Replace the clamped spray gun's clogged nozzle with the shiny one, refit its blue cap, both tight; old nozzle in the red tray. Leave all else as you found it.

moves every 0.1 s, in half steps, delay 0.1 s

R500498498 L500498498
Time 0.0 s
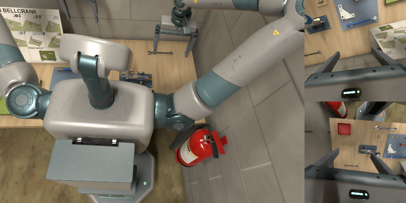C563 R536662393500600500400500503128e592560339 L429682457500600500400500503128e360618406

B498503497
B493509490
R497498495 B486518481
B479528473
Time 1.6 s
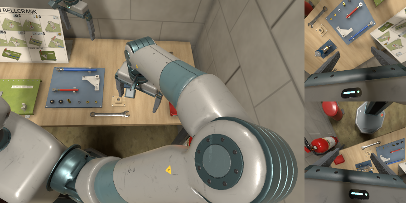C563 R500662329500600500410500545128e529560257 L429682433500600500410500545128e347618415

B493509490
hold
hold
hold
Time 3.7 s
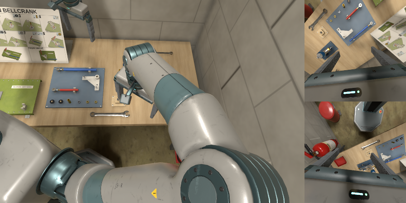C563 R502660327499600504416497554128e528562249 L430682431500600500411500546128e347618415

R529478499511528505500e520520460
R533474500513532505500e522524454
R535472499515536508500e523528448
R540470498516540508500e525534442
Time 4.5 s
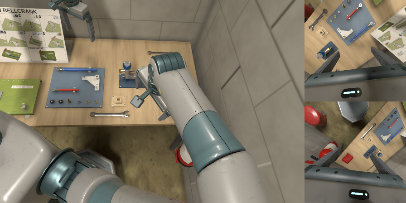C563 R515652327494597523446477581128e536573229 L430682431500600500411500546128e347618415

R551470492519552521500e533566434
R553472493519552523500e535572435
R554474491518554527500e536578437
R552478490519554532500e539586442
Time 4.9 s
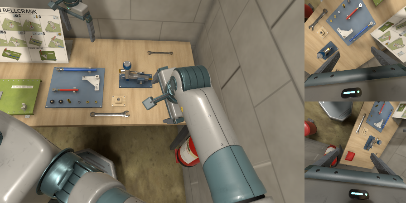C563 R524647326489593536476463590128e542585217 L430682431500600500411500546128e347618415

R551482492518554533500e540594446
R550486496517556537500e541600452
R550492498515556541500e542606463
R549498502513556547500e544612474
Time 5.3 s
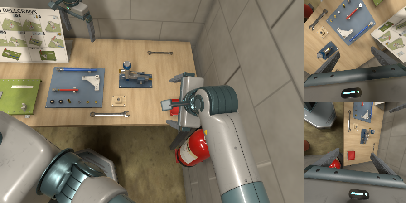C563 R533645325484586549514453587128e549602208 L430682431500600500411500546128e347618415

R548504506510556552500e544616482
R545512509507556555500e545620495
R543520517504556559500e544622507
R537526526499554562500e545622519
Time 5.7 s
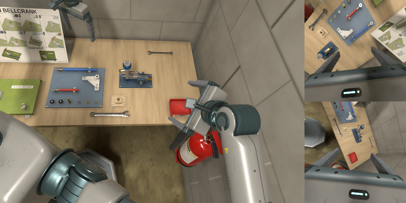C563 R541646327476576560554460574128e556622206 L430682431500600500411500546128e347618415

R529530534496550565500e545622536
R520534544493548568500e546620548
R509536554489544567500e542618564
R499536564485540568500e542616579
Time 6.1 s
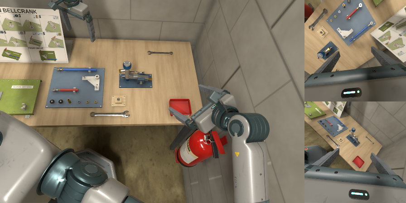C563 R546652334465567566583489555128e563641212 L430682431500600500411500546128e347618415

R488534573481536567500e540614597
R477532583477532566500e536606612
R463528592474528564500e531592623
R451526599468526560500e526578634
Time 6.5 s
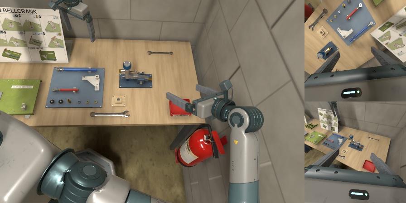C563 R543658347453559566588528537128e569659228 L430682431500600500411500546128e347618415

R441524605463524559500e520564641
R433526605457524555500
R429532602452524552500
R426538597445524548500
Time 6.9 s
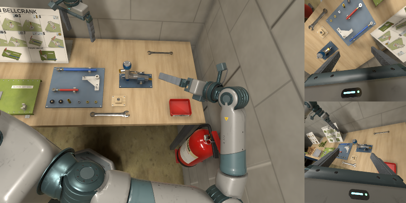C563 R534663364443557559577562515128e571668251 L430682431500600500411500546128e347618415

R424544590440526543500e496514633
R421546585437528536500e491504628
R420548579437528530500e487490627
R420546575436528523500e481488625
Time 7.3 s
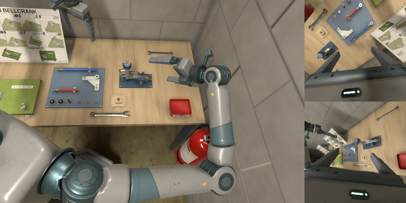C563 R521671379437562547561577480128e570669273 L430682431500600500411500546128e346618415

R419544570435530519500e477480624
R420542566437530513500e471476625
R419540560438532507500e469468618
R424538555440534501500e463464614
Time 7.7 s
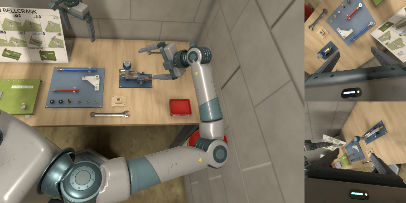C563 R508678390437571533547568444128e566665292 L430682431500600500411500546128e346618415

R428536550443536496500e460458610
R433534545446536493500e457452605
R436532540450536487500e455452596
R443528537454538484500e452448593
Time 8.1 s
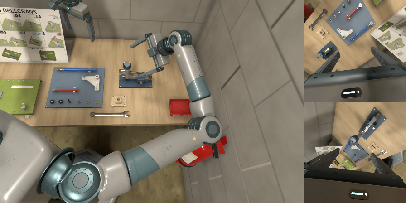C563 R497684398445581520535544417128e560658309 L430682431500600500411500546128e346618415

R451526533457538481500e450450586
R455522530462540480500e452446579
R462520528467540477500e449446574
R469518525469540476500e448448567
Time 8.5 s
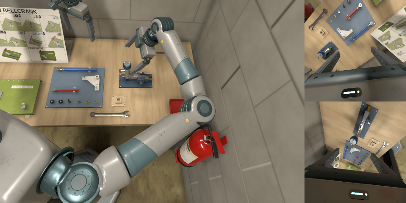C563 R489689404457590510518520404128e552649322 L430682431500600500411500546128e346618415

R474514522473538475500e447450563
R479512519477538476500e449454557
R485510517482536475500e450454551
R490506516483536475500e452456546
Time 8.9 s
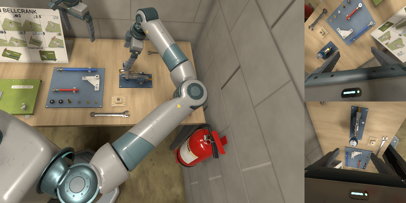C563 R485691408472596504499504400128e544641331 L430682432500600500411500546128e346618415

R492504515487534476500e455458538
R495502513489532477500e456462536
R497500512491528477500e456466534
R499498512495526480500e462468528
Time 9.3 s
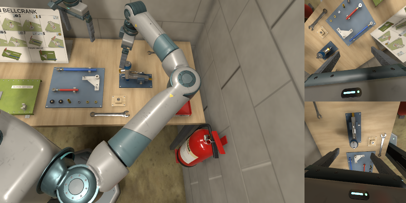C563 R484692411486599501480498402128e537634337 L430682432500600500411500546128e346618415

R500498510496524483500
R500496508498520485500
R501496504497518487500
R501496504499514487500
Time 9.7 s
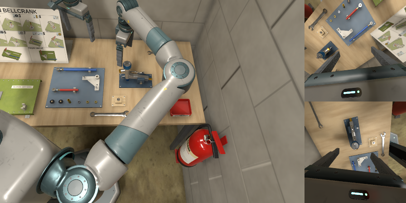C563 R484692413495600500468499405128e533630340 L430682432500600500411500546128e346618415

R501496502499512489500
R502496500500508492500
hold
R500498498500502498500
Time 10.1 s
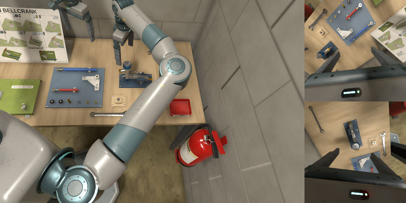C563 R485692413500600500463500407128e530628341 L430682432500600500411500546128e346618415

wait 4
R501496496
R501496494
hold
hold
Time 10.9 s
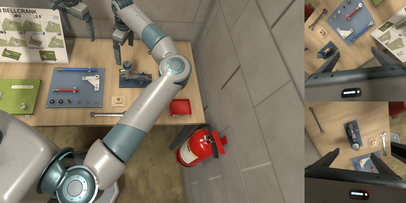C563 R485692413500600500462500407128e530628341 L430682432500600500411500546128e346618415

hold
R503504495500494500477 L502502490500508500500
R506510493500488500460 L506506485500520500493
R510524492500480500460 L509514471500542500500
R513534491500478500474 L513522458500562500493
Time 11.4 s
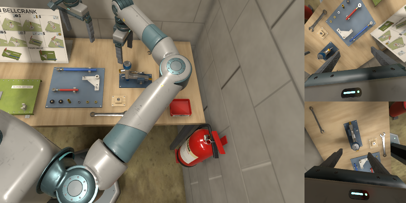C563 R485693413500600500466500406077e531629341 L430683430500600500414500552121e347619415

R513540491500478500500 L513532441500584500500
R512538493500482500500 L511540431500598500493e510528509
R507530496 L508542426500608500500e508528508
R503520497 L505544423500614500493e508528508
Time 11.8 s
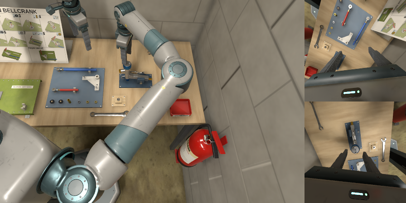C563 R487699412500600500477500403061e533633340 L432688422500600500447500585107e347623416

R501512496 L503544422500616500500e508532508
L501544422500616500493e510534509
L501544422500614500500e510534509
L501542422500614500493e516534508
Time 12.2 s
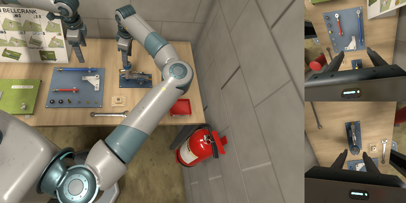C563 R487701412500600500478500402061e533634340 L433696409500600500510500599093e349627418

L501544422498614500500e516534508
L503544422498616500493
L505544421500616500500
L509544422500616500493
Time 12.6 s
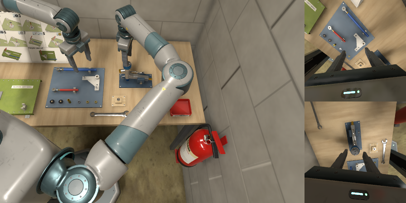C563 R487701412500600500478500402061e533634340 L433704397500600500569500573079e352633419

L517544422500616500500
L523544423500616500493e559532504
L532544423500616500500e572530501
L540544423500614500492e581530499
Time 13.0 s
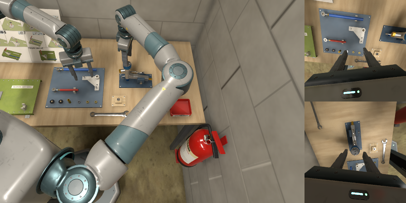C563 R487701412500600500478500402061e533634340 L436711385500600500599500515065e361638420

L548544423498614500500e590536496
L558544426498614500493e595536493
L568544424500616500500
L578544427500616500493
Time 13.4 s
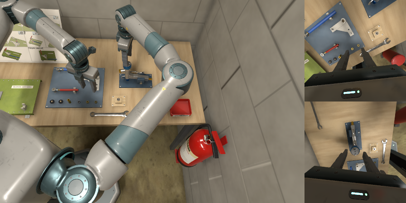C563 R487701412500600500478500402061e533634340 L444719373500600500588500452050e377643419

L589544425500614500500
R499498498 L594544431500610500496
L588546437499598498500
L575548447499584498500
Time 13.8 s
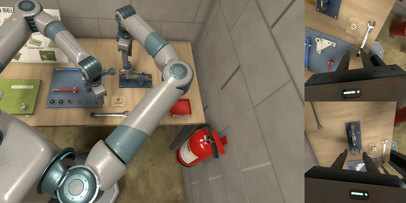C563 R488701412500600500478500402061e533634340 L459726361499600500541501409039e397649414

L555546462500560498500
L535542474500540498500
L518532486
L506522493
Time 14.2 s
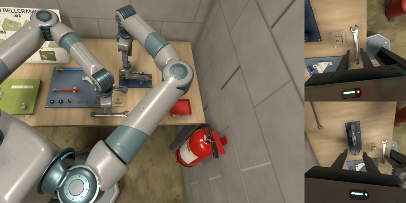C563 R488701412500600500478500402061e533634340 L468734355499600500509500400039e406654410

L500512498
hold
hold
L498500500
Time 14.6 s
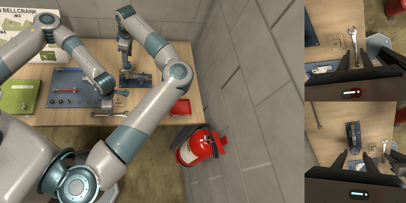C563 R488701412500600500478500402061e533634340 L468736355500600500507500400039e406655410

hold
hold
hold
L499498498
R496498499 L497496497
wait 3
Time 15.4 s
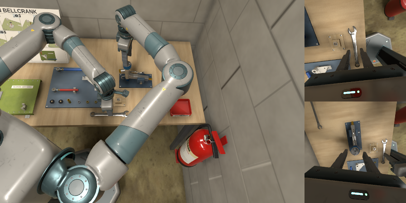C563 R487701412500600500478500402061e533634340 L468736355500600500507500400039e406655410

hold
R498506500 L498508500
R498516500 L498520500500502500500
R498532500 L498538500
R498542500 L498552500e499532498
